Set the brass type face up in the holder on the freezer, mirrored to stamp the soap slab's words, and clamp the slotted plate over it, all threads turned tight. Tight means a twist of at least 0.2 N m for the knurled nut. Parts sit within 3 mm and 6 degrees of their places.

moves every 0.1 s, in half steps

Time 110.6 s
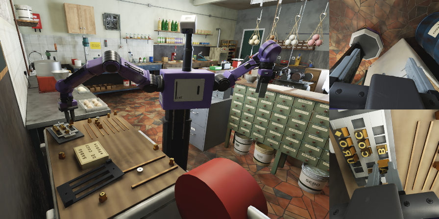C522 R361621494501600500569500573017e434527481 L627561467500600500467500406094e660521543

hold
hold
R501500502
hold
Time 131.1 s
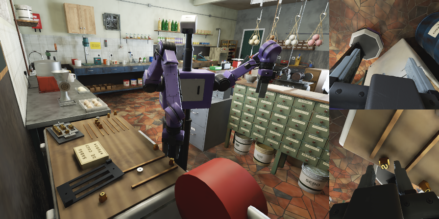C522 R514628421499600500402499520040e504512478 L627562467500600500467500406094e660520543

hold
hold
hold
R500508503500500500494
R500518503500498500488
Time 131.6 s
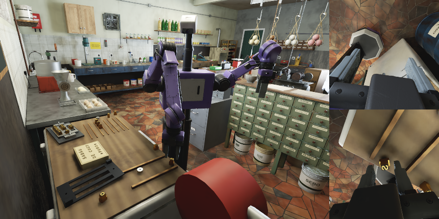C522 R515629421500600500402500520035e504512477 L627562467500600500467500406094e660520543

R501528504
R501530502
R500528500
R500522500
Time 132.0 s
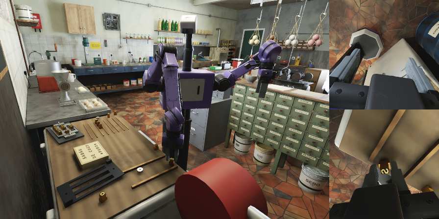C522 R515633422499600500402499519028e505514475 L627562467500600500467500406094e660520543

R500514500
R498510501
hold
hold
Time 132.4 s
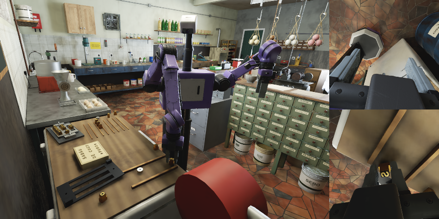C522 R515635422499600500402499519028e505515474 L627562467500600500467500406094e660520543

R500500500
R500500500499500498472
hold
hold
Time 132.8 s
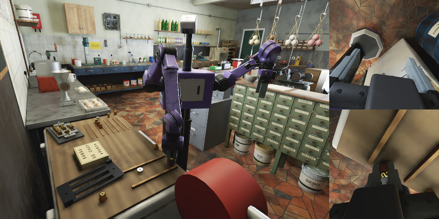C522 R515635422500600500402500519017e504515474 L627562467500600500467500406094e660520543

hold
hold
hold
R500476500
R498450501
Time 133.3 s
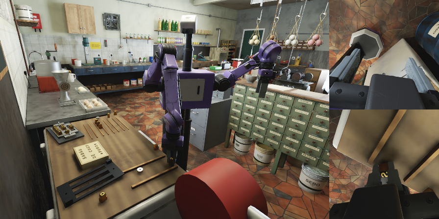C522 R515634422500600500402500519017e504515474 L627562467500600500467500406094e660520543

R488414507500498500500
R467396516501494502500
R429404535501488502500
R392426549503484500500
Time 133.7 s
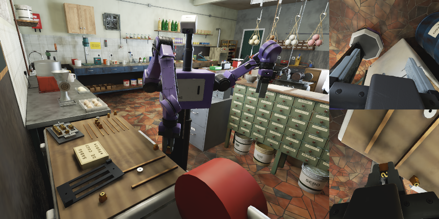C522 R508619425500600499401500515017e500506483 L628562467500600500467500406094e660520543

R363458564502480499500
R352478569502478499500
R347494573501474502500
R347498573501472502500
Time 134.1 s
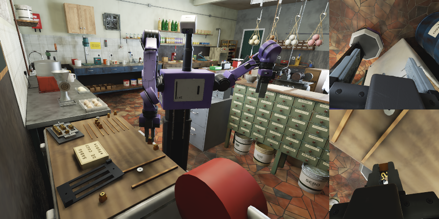C522 R485615435501600499400501503017e485498491 L627562467500600500467500406094e660520543

R347500573501470502500
R349500574501468502500
R346502574501466502500e422492550
R346502574501466502500e457494536
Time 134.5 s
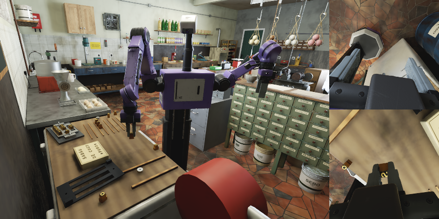C522 R460615446501600499401501485017e469495499 L627562467500600500467500406094e661521543

R346502574501466502500e482496523
R346500574501466502500e490498510
R346500574501464502500e481502504
R345500572500464503500e468508501
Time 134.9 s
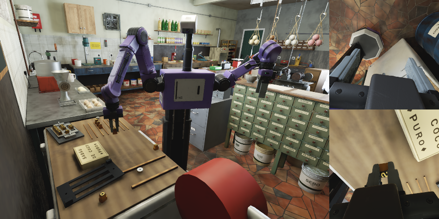C522 R436615458501600500406501466017e465495503 L628562467500600500467500406094e661520543

R343500573500466503500e458512501
R343500573501466504500e450516500
R343498573502468503500e443520500
R343498573502468503500e437526499
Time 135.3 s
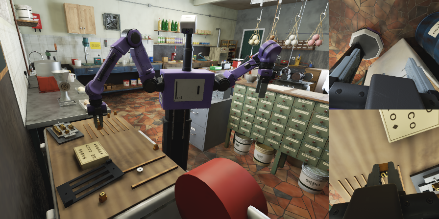C522 R414615468501600499413501451017e457497504 L627562467500600500467500406094e661521543

R344498575501470502500e434530494
R344500575501470502500e435536483
R344500575501472502500e437544472
R346502574500476503500e436554463
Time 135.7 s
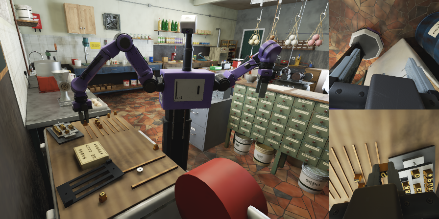C522 R386615481502600500423501436017e446503502 L627562467500600500467499406094e661520543

R355508567501480504500e436562460
R372516559501482504500e437566462
R406526544e448562464
R441532528500492503500e464552467
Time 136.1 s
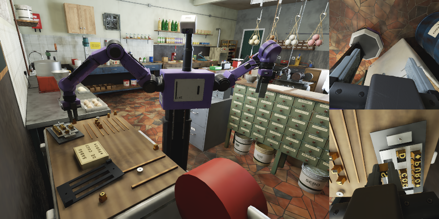C522 R368617489501600500429501429017e435513496 L627562467500600500467500406094e660521543

R471534514500496503500e479538471
R488530507e488526477
hold
R498510501
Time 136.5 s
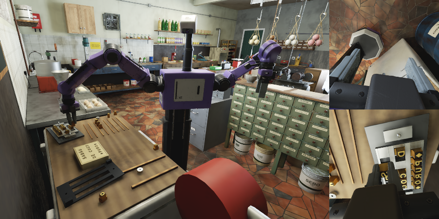C522 R365623491500600500430500428017e433518492 L627562467500600500467500406094e660520543

hold
hold
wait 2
R499508498
R498518497
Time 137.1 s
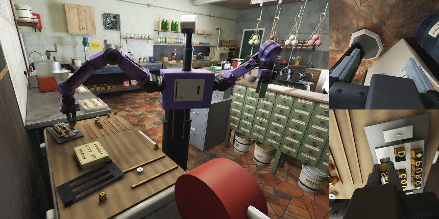C522 R365623491500600500430500428017e432518492 L627562467500600500467500406094e661520543

R498528497
R499530498
R500530500
R500528500
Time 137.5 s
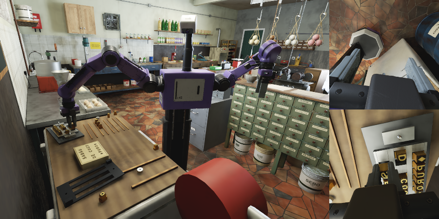C522 R364627490500600500430500428017e430521492 L627562467500600500467500406094e661520543

R500522500
R500518500
R500512500
R500506500500500500510
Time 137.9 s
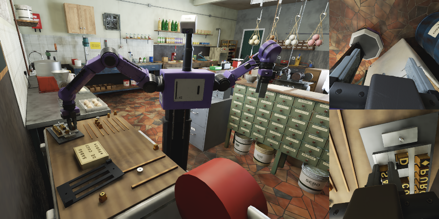C522 R364632490500600500430500428017e429523492 L627562467500600500467500406094e661520543

R500502500
hold
hold
R502480499
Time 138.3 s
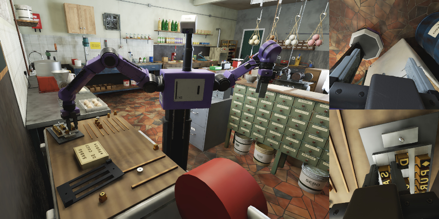C522 R364632490500600500430500428027e429523492 L627562467500600500467500406094e661520543

R504462492
R522458459
R542470422
R560486386e552486449
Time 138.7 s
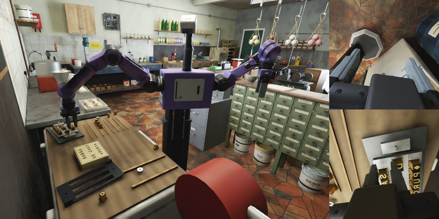C522 R368626483500600500430500428027e433519490 L627561467500600499467499406094e661520543

R569494367500500500513e556494441
R573500359e559500439
R576500357e557504443
R576500357e556508444
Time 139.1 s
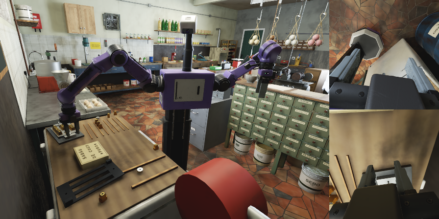C522 R380626460499600500430500428040e442519480 L627562467500600500467500406094e660521543

R576498357e552514446
R575500358e551518448
R575500358e549524449
R575500358
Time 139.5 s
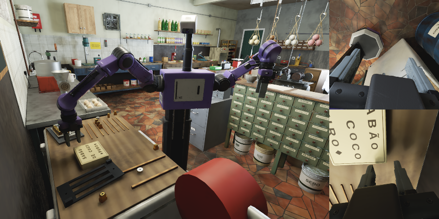C522 R392626437500600500430500428040e451521472 L627562467500600500467500406094e660520543

R576500357
R576500357
R576500357
R575500358e530560456
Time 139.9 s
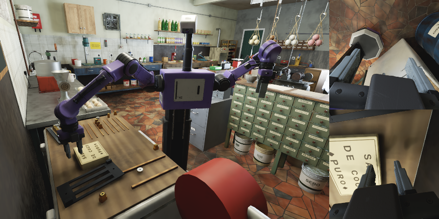C522 R404626414500600500430500428040e457528464 L627562467500600500467500406094e661520543

R572500362e525568457
R568500376e516570461
R559500392e506568468
R544500415e501560477
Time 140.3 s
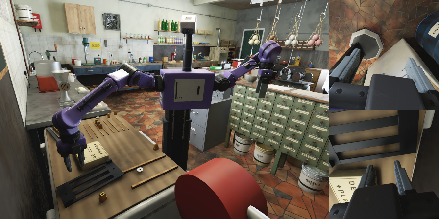C522 R415626394500600500430500428040e461539458 L627562467500600500467500406094e660521543

R531500437
R518500464
hold
hold
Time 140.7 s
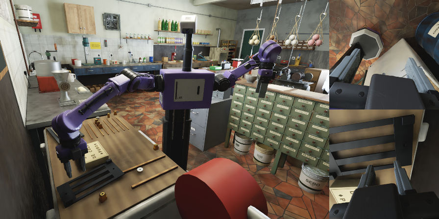C522 R418626388500600500430500428040e461545456 L627562467500600500467500406094e660521543

hold
hold
B500500505
B500500519
R502500499 L501500502 B500500538
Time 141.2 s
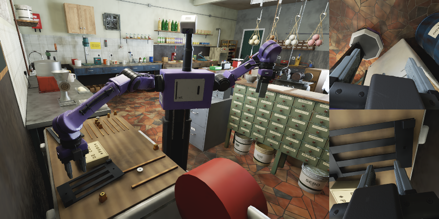C522 R421626386500600500431500427040e462545455 L628561468500600500468500405094e661521545

R506498498 B500500552
B500500554
B500500545
B500500528
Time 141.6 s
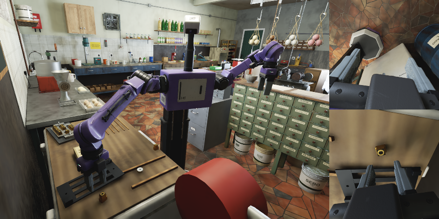C522 R447625371500600500443500418040e477545445 L641562482500600500482499402094e660521563

hold
R490502500 L493498498
R493502500
hold
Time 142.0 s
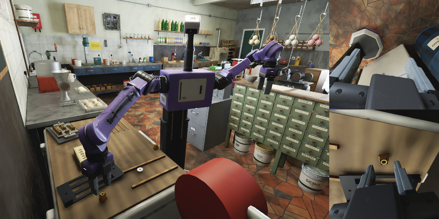C522 R449626369500600500444500417040e479545444 L641562484500600500484500401094e660521565

R503498500
hold
hold
hold
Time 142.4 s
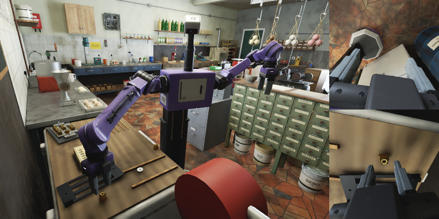C522 R449626369500600500444500417040e479545444 L641562484500600500484500401094e660521565

R497504500
R496508501
R497512502
R498514501
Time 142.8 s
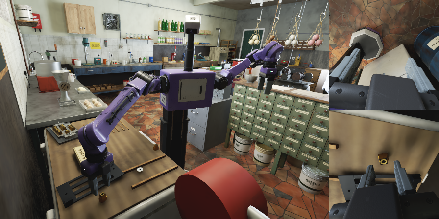C522 R449627369500600500444500417040e478546444 L641562484500600500484500401094e660521565

R500512500
hold
R500502500
hold
hold
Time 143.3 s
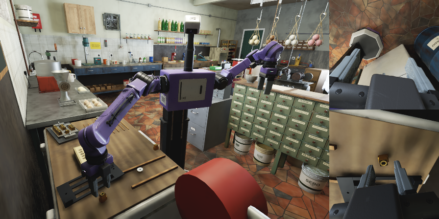C522 R449628369500600500444500417040e478547443 L641562484500600500484500401094e660521565

R498508501500500500494
R500518503500500500488
R500528503
R501532502
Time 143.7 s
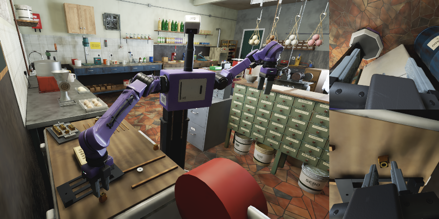C522 R449631370500600500444500417028e478548443 L641562484500600500484500401094e660521565

R500528500
R500524500
R500516500
R500510500
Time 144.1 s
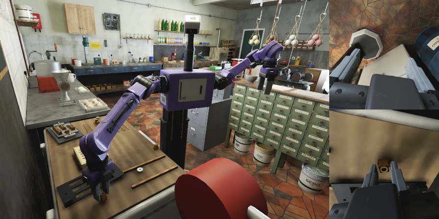C522 R449635370500600500444500417028e478550443 L641562484500600500484500401094e660521565

hold
hold
hold
R500500500500500500472
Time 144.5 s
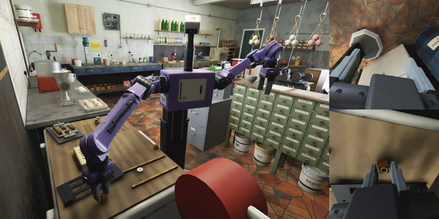C522 R449635370500600500444500417028e478551443 L641562484500600500484500401094e660521565

hold
hold
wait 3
R500476500
R498448504
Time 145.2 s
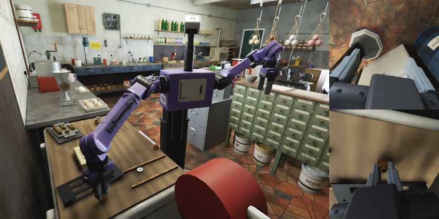C522 R448634369500600500444500417017e478550443 L641562484500600500484500401094e660521565

R488412514
R473392535
R445400567500502500500e499398536
R421426598502504499500e492398543
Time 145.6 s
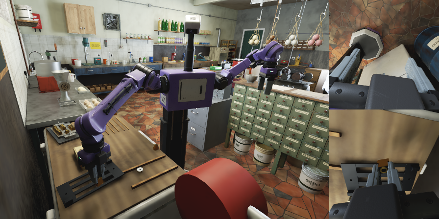C522 R445620374500600499444499417017e478537446 L641562484500600500484500401094e660521565

R400458623e483408547
R391480632502504499500e473422547
R388494637503504500500
R389500636501506502500
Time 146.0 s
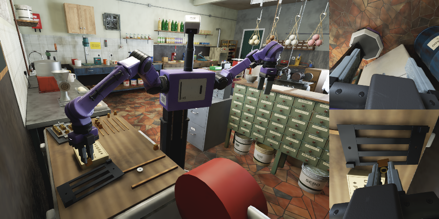C522 R426615396500600499442500419017e474524454 L641562484500600500484500401094e660520565

R389500636501506502500
R389500636500506500500e448466544
R389500636500506500500
R388502637
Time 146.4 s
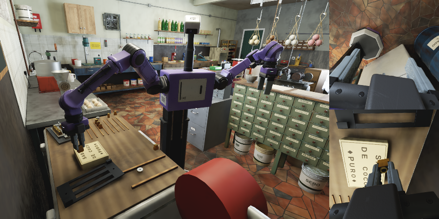C522 R410615415500600499439500420017e466517461 L641562484500600500484500401094e660521565

R389502636503506500500
R389500636503506500500e438492543
R391500635501506502500e438498541
R391500635501506502500e435504543
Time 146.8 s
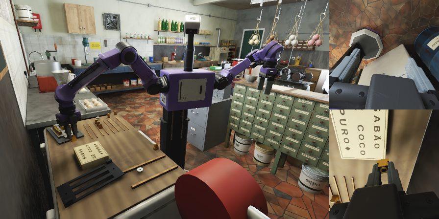C522 R390615440500600500437500423017e455515469 L641562484500600500484500401094e660521565

R391500635501506502500e437512539
R391500635501506502500e439526528
R389500636500506500500e442540515
R390500633500506500500e440552509
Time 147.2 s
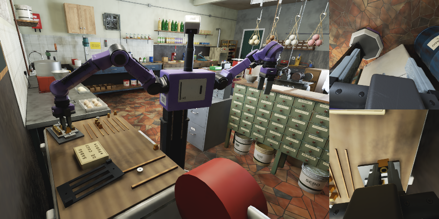C522 R372615462501600500434500425017e445518474 L641562484500600500484500401094e660521565

R388498635e433560514
R390498633501504502500e428568521
R388500635501504502500e426582527
R390502633501504502500e422602532
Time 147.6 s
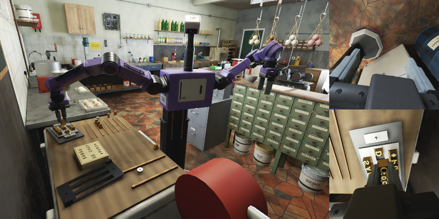C522 R354615484501600500432501427017e433529477 L641562484500600500484500401094e660521565

R396506626500504503500e422614540
R407514610e430620549
R432526580e447604546
R458536551501500502500e463580537
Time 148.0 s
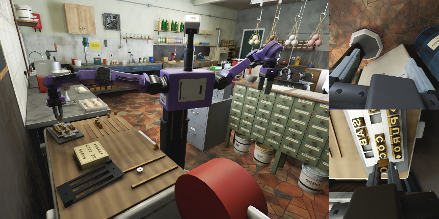C522 R339618501501600499431500428017e422548485 L641562484500600500484500401094e660521565

R481538524e480552520
R492532509e492532509
R497522502
hold
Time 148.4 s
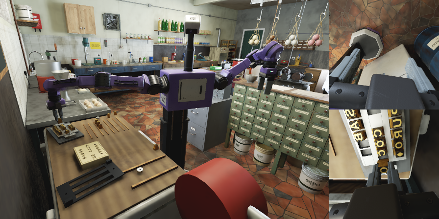C522 R338623503500600500431500428017e419555487 L641562484500600500484500401094e660521565

hold
hold
hold
R503508500
R503518500
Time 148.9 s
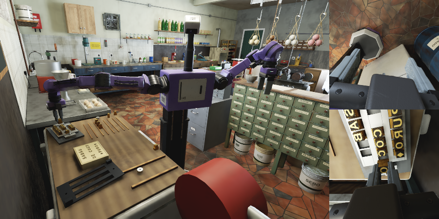C522 R338624503500600500431500428017e419555487 L641562484500600500484500401094e660521565

R503526500
R501530502
R501530502
R500528500
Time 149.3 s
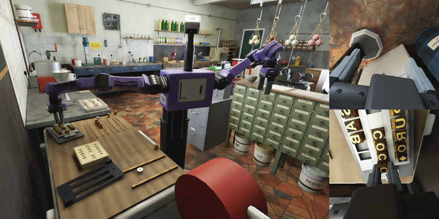C522 R338629503500600500431500428017e419556488 L641562484500600500484500401094e660521565

R500524500
R500518500
R500512500
R502506499500500500510
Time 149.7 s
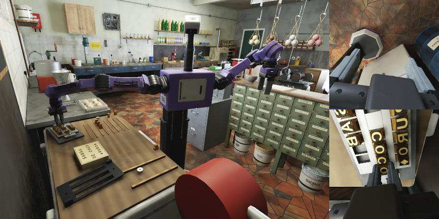C522 R338632503500600500431500428017e418558488 L641562484500600500484500401094e660521565

hold
hold
R500500500
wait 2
R500480500
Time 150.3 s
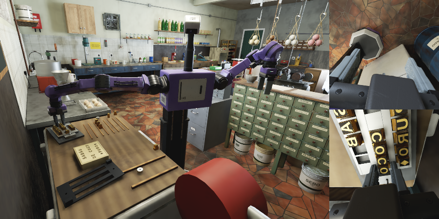C522 R338632503500600500431500428027e418558488 L641562484500600500484500401094e660521565

R506460501500504500500
R539456499500522500500
R579468496500542500513
R620484491500570500500
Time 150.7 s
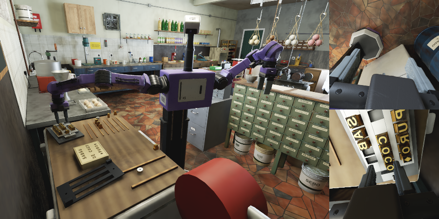C522 R344626503499600499421499438040e422551483 L641561484500600500484500401094e660521565

R645494488500592500500
R652500487500608497500
R651502489500616497500e590436426
R646502489500620497500e589448435
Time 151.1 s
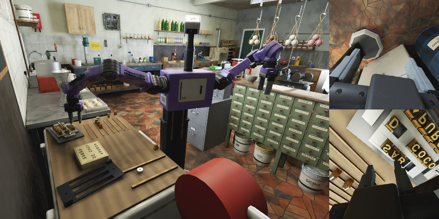C522 R368626501499600499400499492040e435536470 L641562484500600500484500401094e660521565

R644502491500622497500e591456441
R646500489500620497500e592458450
R647500491500614497500e592460460
R634500493500598497500e588466465
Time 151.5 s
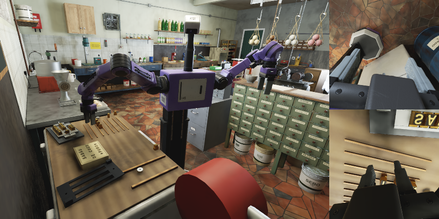C522 R391626499499600500416499555040e451529461 L641562484500600500484500401094e660521565

R617500493500578497500e578472475
R591502495499554498500e561480482
R566502496499536498500
R540502498499520498500
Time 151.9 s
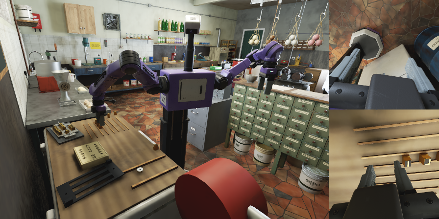C522 R406626498499600500437500578040e462525457 L641562484500600500484500401094e660521565

hold
hold
hold
hold
B500500496
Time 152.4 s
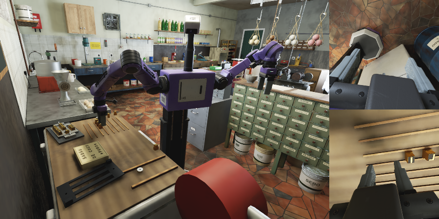C522 R407626498500600500439500579040e463524457 L641562484500600500484500401094e660521565

B500500485
B500500469
R498500501 B500500452
R497500502 L496498498 B500500440
